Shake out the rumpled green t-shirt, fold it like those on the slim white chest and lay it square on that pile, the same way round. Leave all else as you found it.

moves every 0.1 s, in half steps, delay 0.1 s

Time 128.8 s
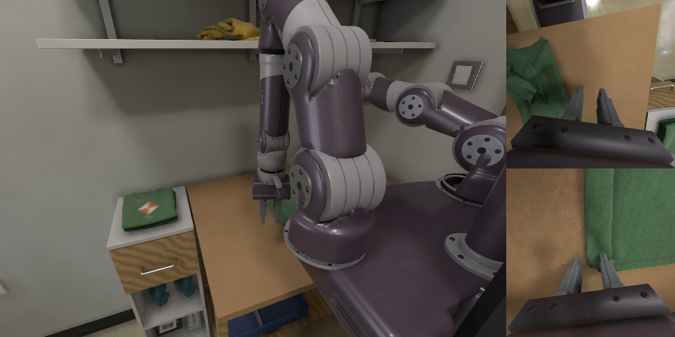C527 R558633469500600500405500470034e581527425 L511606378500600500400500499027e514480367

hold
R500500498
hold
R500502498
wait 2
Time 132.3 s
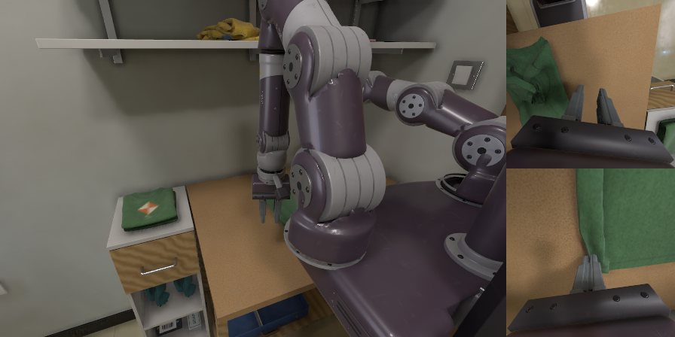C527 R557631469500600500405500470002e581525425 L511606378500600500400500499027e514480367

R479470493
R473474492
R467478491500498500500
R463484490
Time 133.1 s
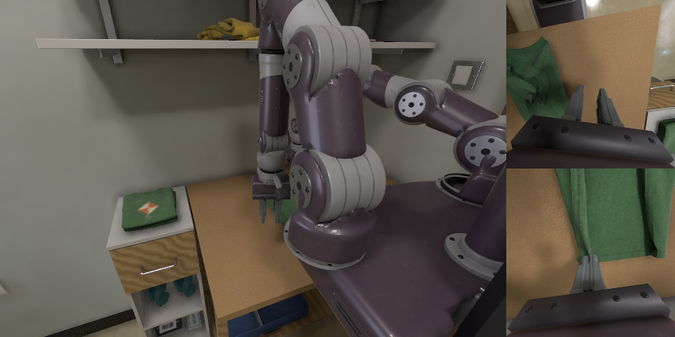C527 R543623465501600500406501467002e573523420 L511606378500600500400500499027e514480367

R473526490
R479526492500498500500
R487522495500498500500
R495512497
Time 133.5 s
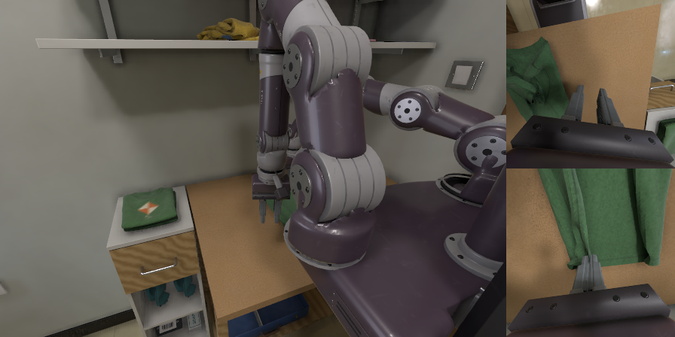C527 R538629464501600499406501465002e570530419 L511606378500600500400500499027e514480367

hold
hold
hold
hold
R493506496
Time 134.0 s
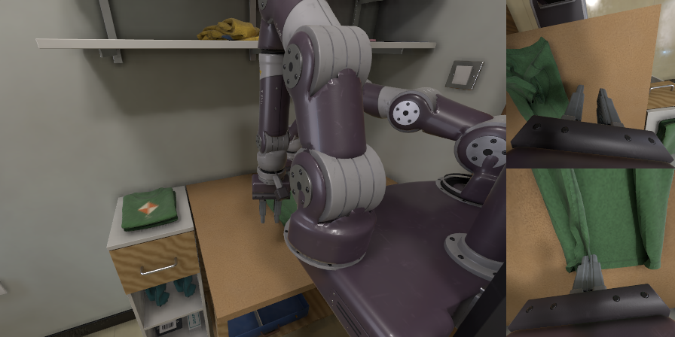C527 R538630464501600500406500465002e570530419 L511606378500600500400500499027e514480367

R487514493
R493510494
R498502498
hold
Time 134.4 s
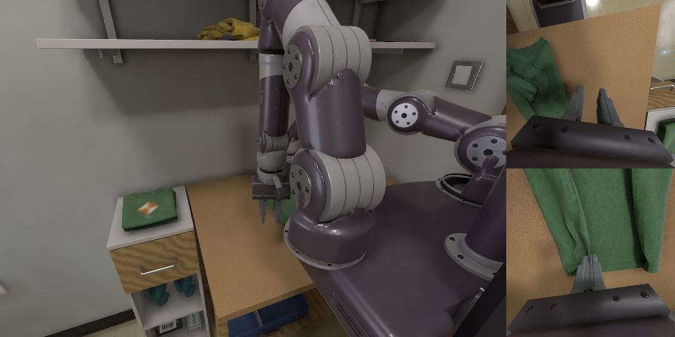C527 R536632463501600500406501465002e569532419 L511606378500600500400500499027e514480367

hold
R502498498502500500517
R502498500
R500492500
R498484498
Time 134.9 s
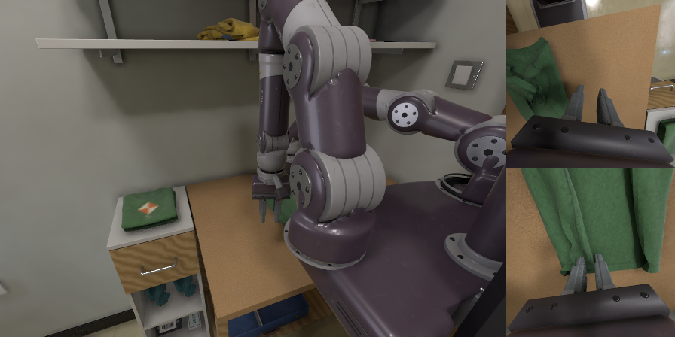C527 R536632463501600500406501465019e569532419 L511606378500600500400500499027e514480367

R499468494
R502454490500498500500
R509444486500494502500
R515440479500488502500
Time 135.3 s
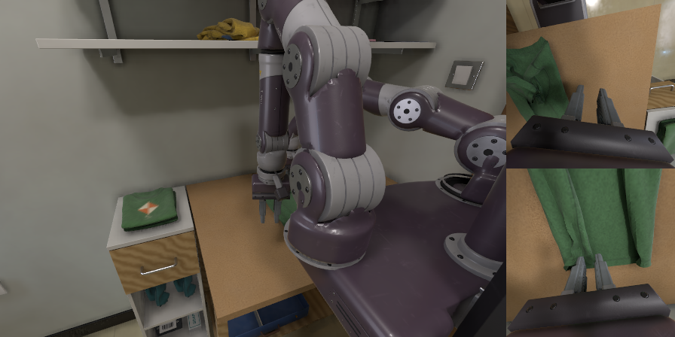C527 R536624462500600501407500464019e570523417 L511606378500600500400500499027e514480367

R525448470500480500500
R532460464500472498500
R542466458498468498500
R547472453498468500500
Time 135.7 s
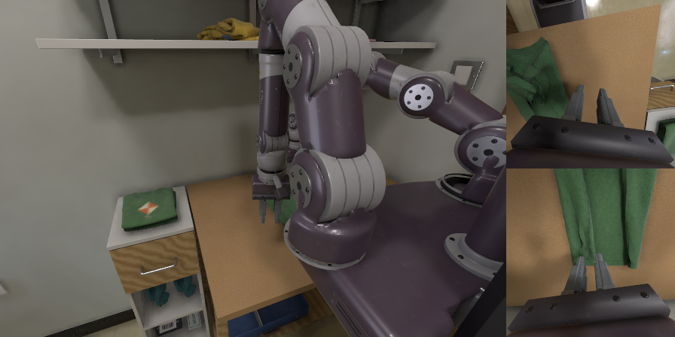C527 R541614455500600501414500448019e573508413 L511606378500600500400500499027e514480367

R547476451498468500500
R548480449498466498500
R545484450498466498500
R541488451498468500500
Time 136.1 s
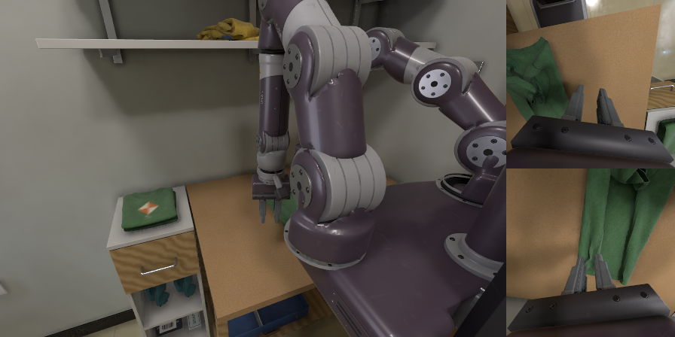C527 R550610446500600501428500431019e577500409 L511606378500600500400500499027e514480367

R536490455500468500500
R533492458500468500500
R531492458498468498500
R529492459498468498500
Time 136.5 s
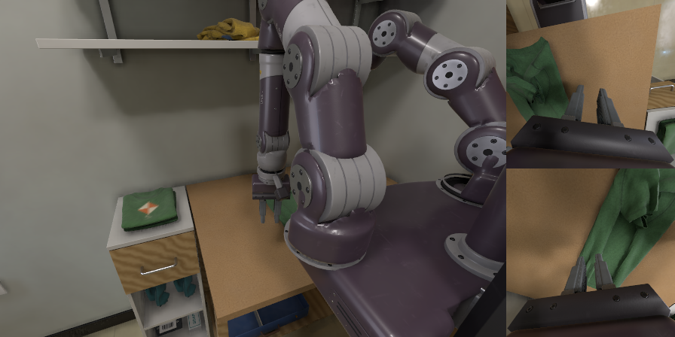C527 R559608436499600501449500414019e582491404 L511606378500600500400500499027e514480367

R529494459498468500500
R529496461500468500500
R528494463500468500500
R526494463500468500500
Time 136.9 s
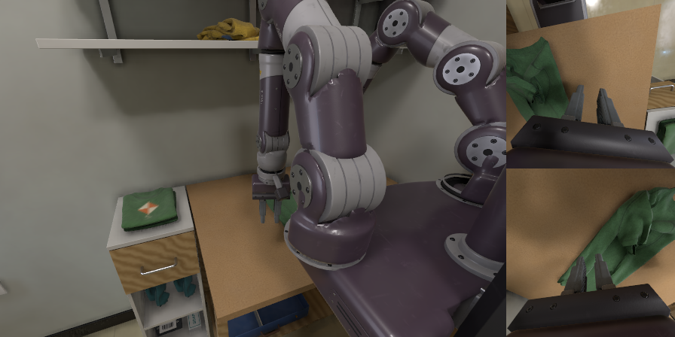C527 R565607427499600501472501404019e585487400 L511606378500600500400500499027e514480367

R526496463500468498500
R526498465498470498500
R518498471498476500500
R512498480500482500500
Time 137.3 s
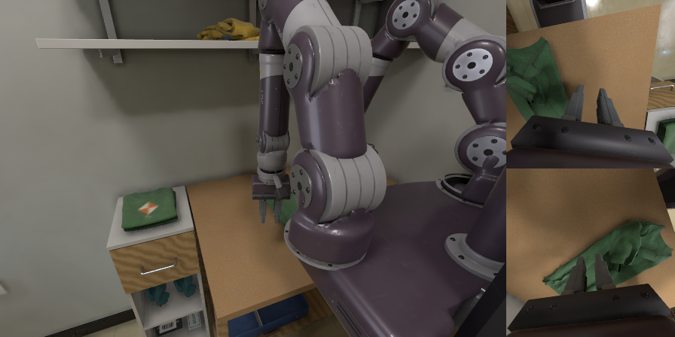C527 R570606420500600501495501400019e586485397 L511606378500600500400500499027e514480367

R508498490500490500500
hold
hold
R500500498
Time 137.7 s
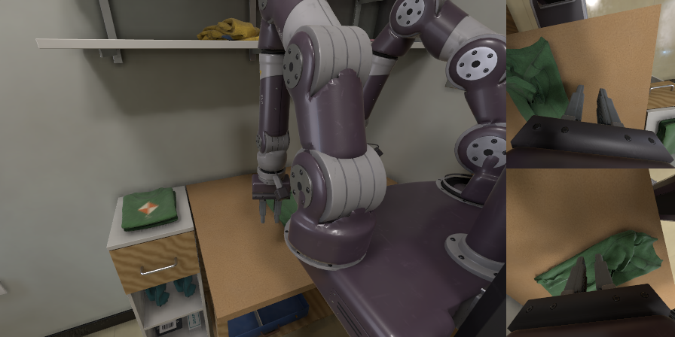C527 R572606418500600501502501400019e587484397 L511606378500600500400500499027e514480367

R500500500500500500523 L502498500500502500516
R494498509500498500500 L501500515500508500500
R490498520500496500500 L499500533500514500500
R483502533500494500500 L501500551500522500500
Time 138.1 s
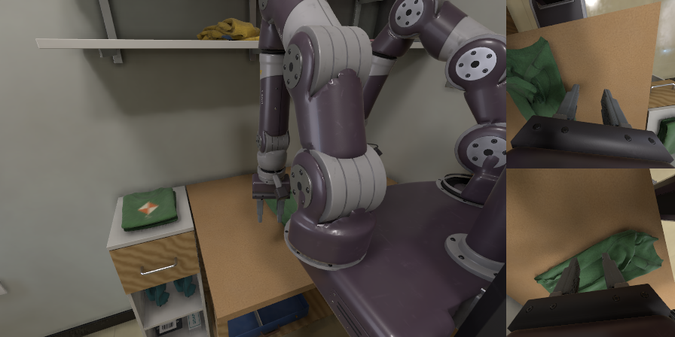C527 R570606419500600500503501400042e586485398 L511606380500600500400500503043e515481368

R476502544500492500500 L502502566500528500500
R475504550500492500500 L501504572500532500500
R476506548500492500500 L501506574502532500500
R476506548502490500500 L499506571502532500500
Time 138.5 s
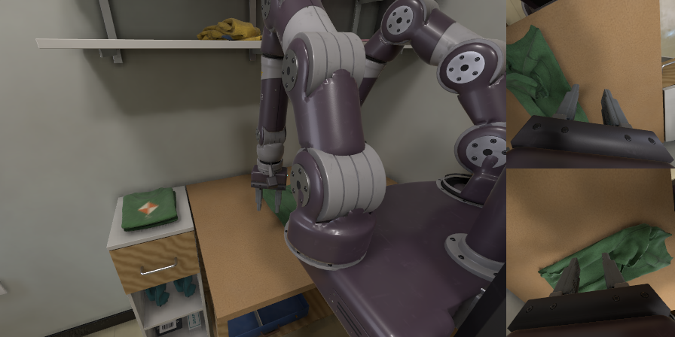C527 R566607428500600500508500400042e585488401 L511607393500600499402500521043e516483373

R474506546502490500500 L499506571502532500500
R474506546500492500500 L499506571502532500500
R474508546500492500500 L501508572500532500500
R474510546502492500500 L501510572500532500500
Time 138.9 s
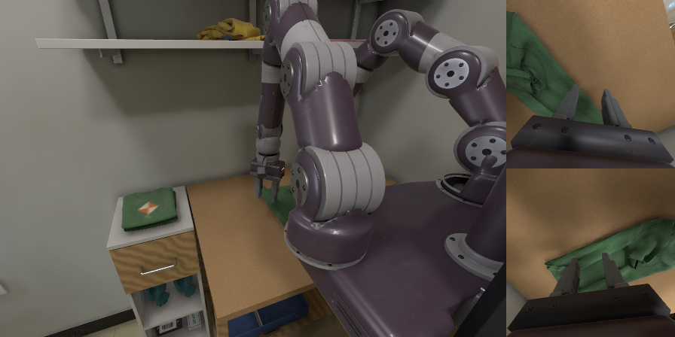C527 R560609440501600499515499401042e581496408 L511609411500600499412500547043e517490381

R474510546502490500500 L499510571502530500500
R474510544502490500500 L499510571502530500500
R475512542502492502500 L500514569502532500500
R475516542500492502500 L499516571502532498500
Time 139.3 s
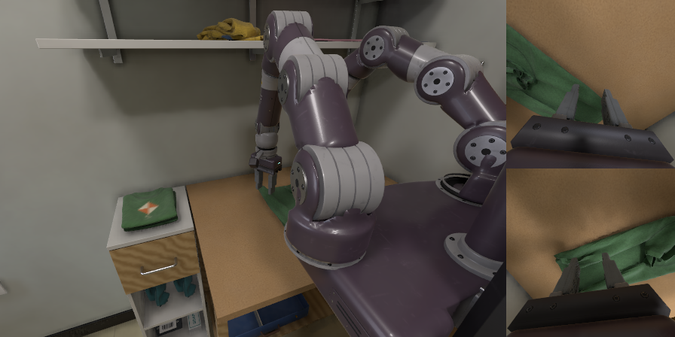C527 R554612450501600500522500403042e579503413 L510611428500600499426501567043e517499389

R474518544502492500500 L500518569502532498500
R472520543502490500500 L499520571502532500500
R473522541502490500500 L497522571502530500500
R475524542502492500500 L498524569502530500500
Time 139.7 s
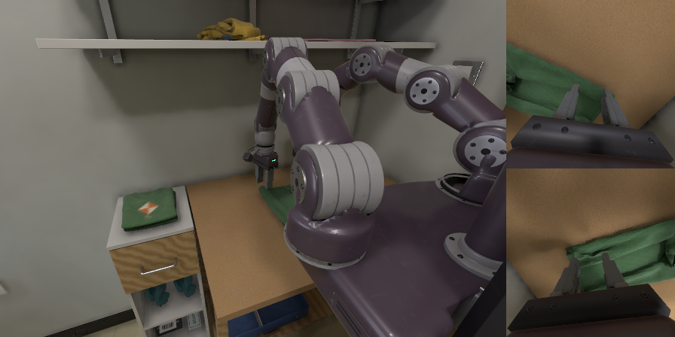C527 R548616460501600500529499404042e576514417 L510616444500600499445501583043e517512396

R475524540502492502500 L498524567502530500500
R479520530502494502500 L499520553502524500500
R485514521502494500500 L500514537504518501500
R494506509 L500506518
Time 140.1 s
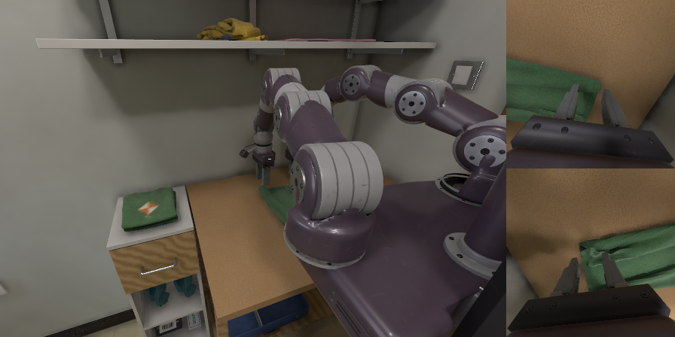C527 R542621468501600500534499406042e574525420 L510621457500600499463501593043e517525400

L501502504502502500500
R500498498
hold
R500500498500500500507 L500500498500500500504
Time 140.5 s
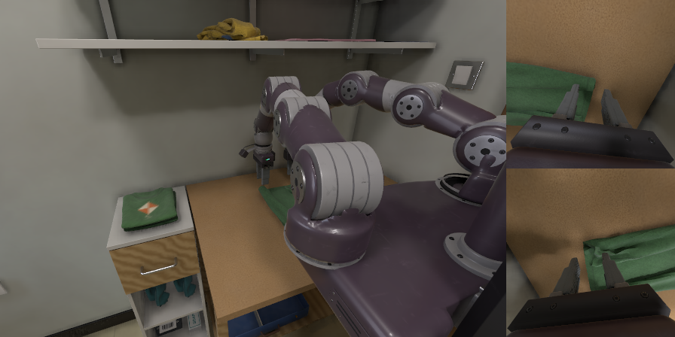C527 R542622469501600500535500406042e573525421 L510622459500600500465500594043e517527401

R502508500 L498508498
R502520500 L496520499
R504532501500500502500 L496532499
R503538503 L496540499
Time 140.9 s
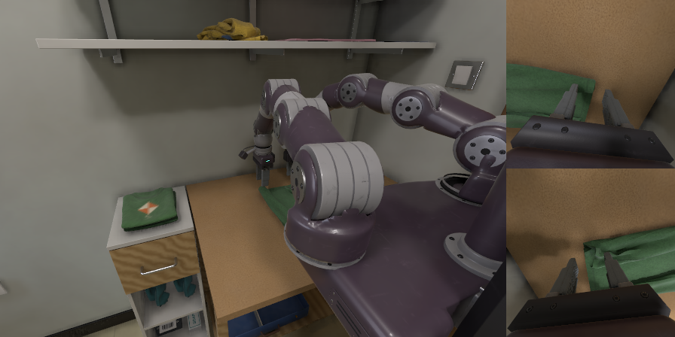C527 R542625469501600500535500407049e573529421 L509625459500600500465500594047e517531401

R503534503 L496534499
R502526500 L496526499502498500500
R502512498 L498512498
L500502498502500500500
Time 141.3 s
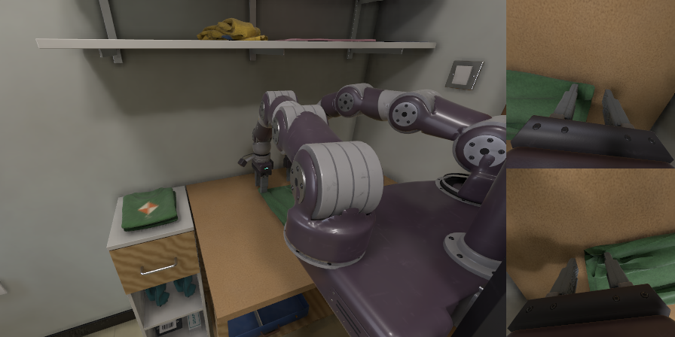C527 R542632470500600499535499407049e573534422 L508632459500600500465500593047e516536402

hold
hold
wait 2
R498496498
hold
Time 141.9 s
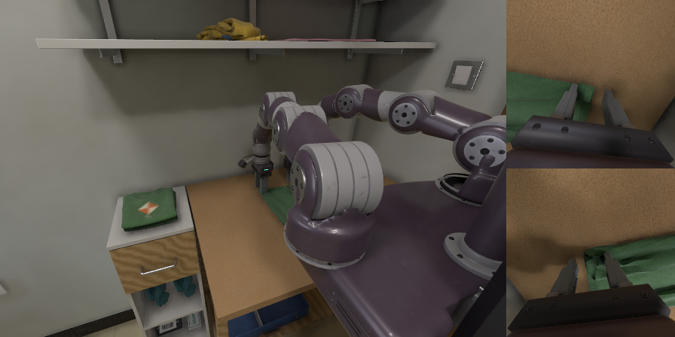C527 R542632470500600500535500406049e573534422 L508632459500600500465500593047e516536402

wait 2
R501500496
R501502496 L501502496
R500504498 L501504496
R502504498 L500504498
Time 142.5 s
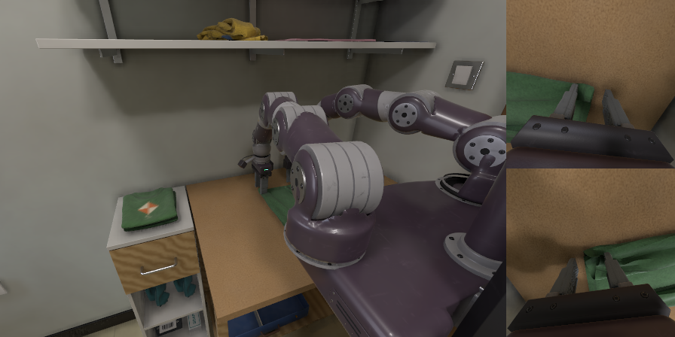C527 R542633470500600500535500407049e573535422 L508633459500600500465500593047e516536402

R502504498 L500504498
R500504498 L500506498
R500504498
R500506498
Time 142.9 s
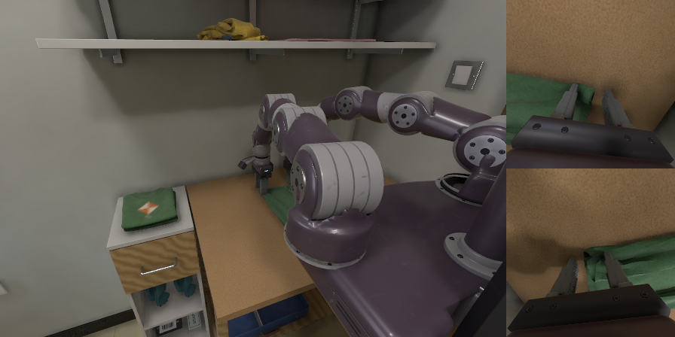C527 R542634470500600500535500406049e573536422 L508634459500600500465500593047e516538402

R500506498 L501502496
L500504498
hold
hold
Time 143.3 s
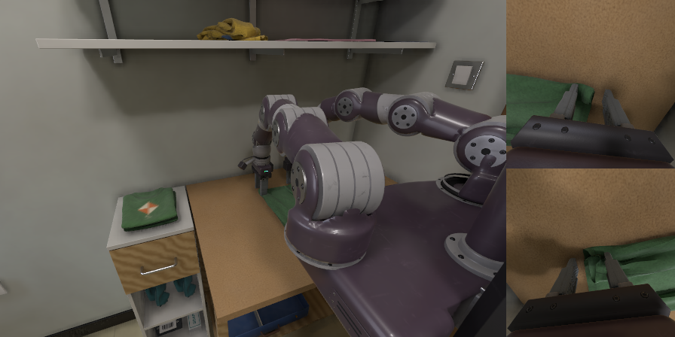C527 R542634470500600500536500407049e573537422 L508634459500600500465500594047e516538402

hold
R500504498502502500460 L500502498500500500460
R500504498502502500460 L500502498500500500460
R500504498500500502460 L500502500502500500471
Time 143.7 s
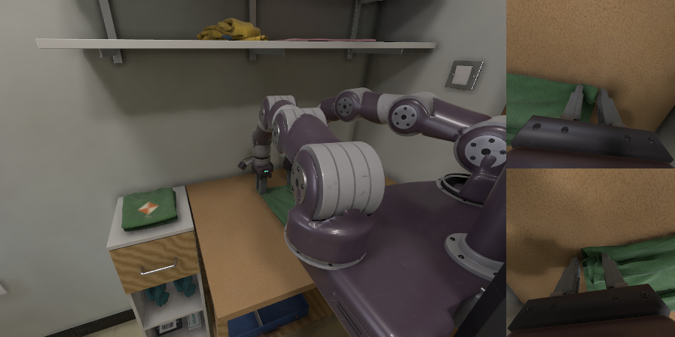C527 R542634470500600500535500406011e573537422 L508634459500600500465500594005e516538402

hold
hold
hold
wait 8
R502500498 L500500498
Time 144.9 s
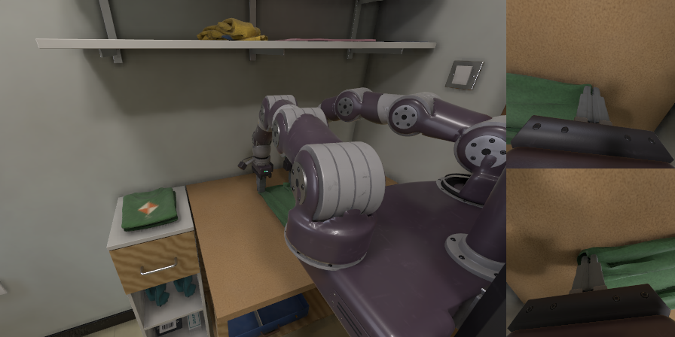C527 R542634470499600499535500406003e573537423 L508634459500600500465500594004e516538402

R502498498 L500496498
R502498498
hold
hold
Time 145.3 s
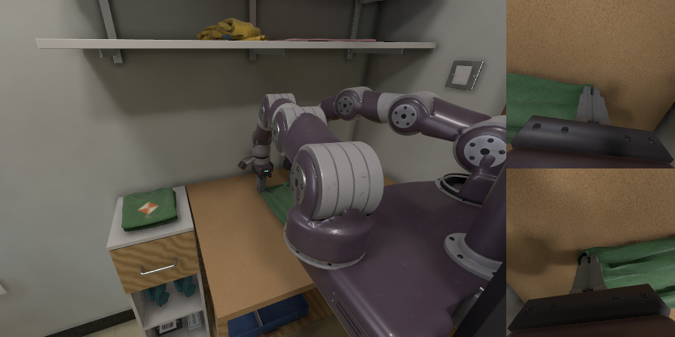C527 R542634470499600499535500406003e574536423 L508634459500600500465500594004e516537402

hold
B499500500
B490500500
B475500500
B463500500
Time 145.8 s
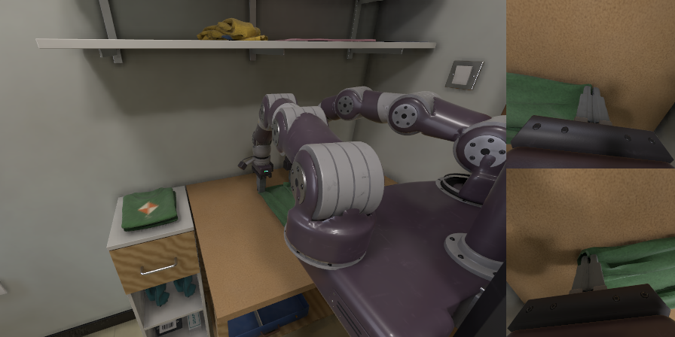C527 R543634468499600499535499406003e575535418 L509634458500600500465500594004e518536397

B460500500
B467500500
B483500500
hold
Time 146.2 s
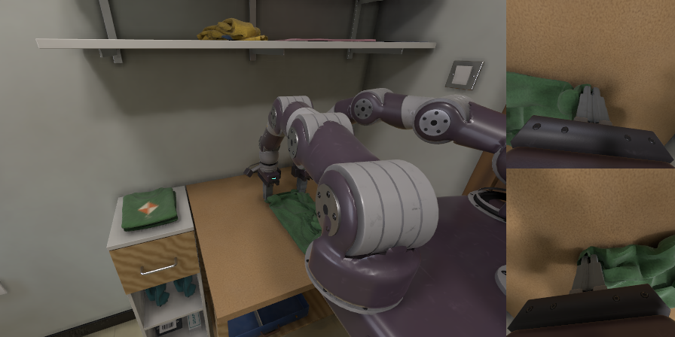C527 R549633452499600500535500406003e579535406 L515633442500600501465499594004e522536386

hold
hold
hold
hold
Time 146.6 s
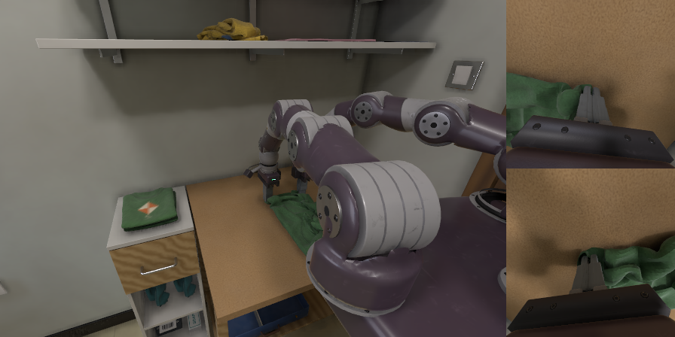C527 R548634453499600499535499406003e580536406 L514634443500600500465500594004e523537385

hold
hold
hold
hold
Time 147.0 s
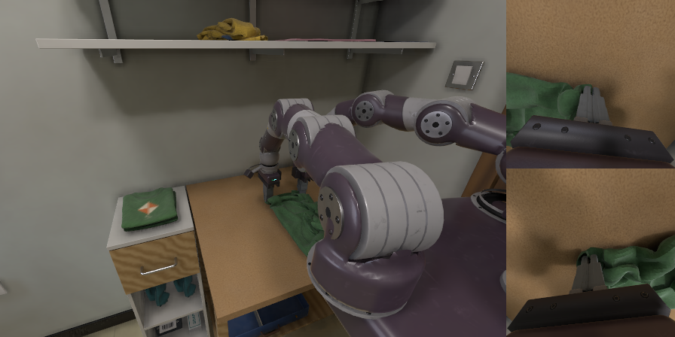C527 R549634453499600499535500406003e580536406 L515634442500600500465500594004e523537385

R500488502504500501500 L500488502504500501500
R496478509509500504500 L496478509509500504500
R495464515515500505500 L495464515513500505500
R494454519517500506500 L494454519517500506500
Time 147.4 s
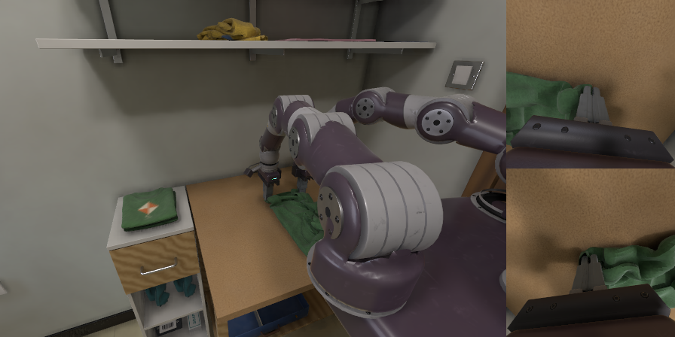C527 R548631455497600504535505406003e580530405 L514631444498600505465495593004e523532384

R494452519519500506500 L494450519519500508500
R492452519519500506500 L494452517517500508500
R492450517519500506500 L494450517519500508500
R494450517519500506500 L494450517519500508500
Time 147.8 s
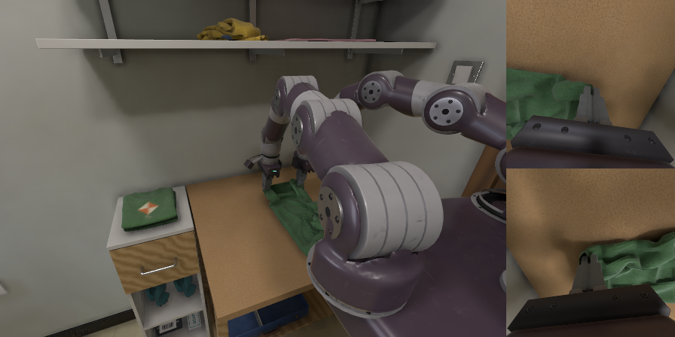C527 R546621459493598518534519408003e581520402 L512621448493598518465480592004e524521382

R495448515519500506500 L495448515519500508500
R495450513519500506500 L495450513519500506500
R496458509515500505500 L498458510515500505500
R497470505511500504500 L499472506509500504500
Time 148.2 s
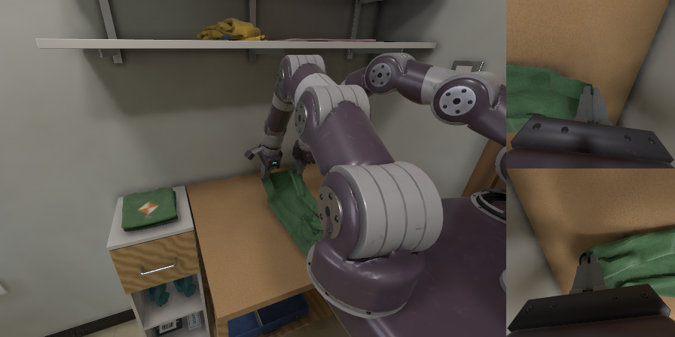C527 R545610463488594532533534412003e582511399 L511610452488594532467466588004e525512379

R499484504 L499484504
L500494500502500500500
hold
hold
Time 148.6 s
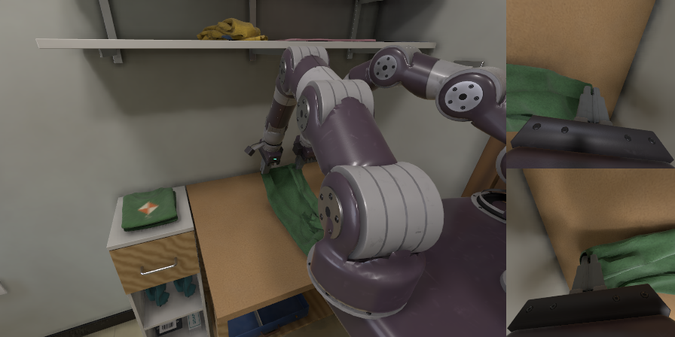C527 R545607464487593535533537413003e583510399 L511607453487593535467463587004e525510378

hold
hold
R503494497508500502500 L499492494507500504500
R504488493515500505500 L500486490513500507500
R505480487521500507500 L503482486519500508500
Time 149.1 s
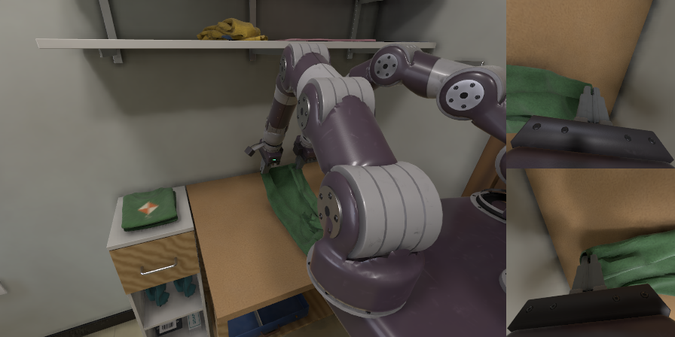C527 R545606463485591540532542415003e583508397 L511606452485591539468458585004e526508377

R505476485523500509500 L507478485523500509500
R504478482523500509500 L510476482525502507500
R506478481523500509500 L510478482525502507500
R506480481523500509500 L510482480521500508500
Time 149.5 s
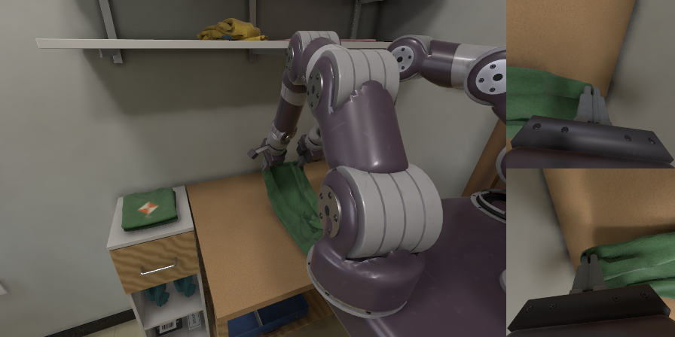C527 R546601461479581555529559424003e587507388 L512601450480581556472441575004e529506368

R505486485519500506500e520522465 L506488481517500508500e513526450
R506494489513500505500 L503494486511500504500
L501500494506500501500
hold
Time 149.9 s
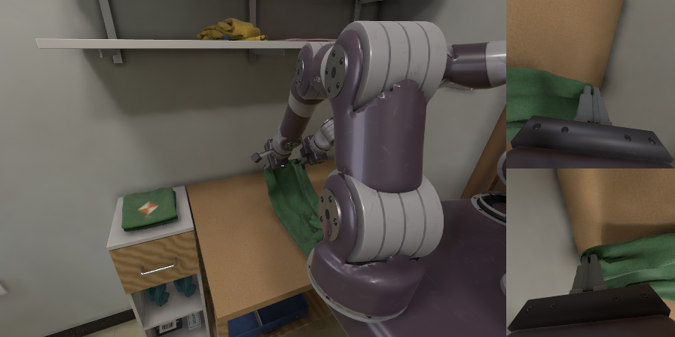C527 R546599458476574563526567431003e591510381 L513599447477574563474433570004e530509360

hold
hold
hold
R500496498
L501498496
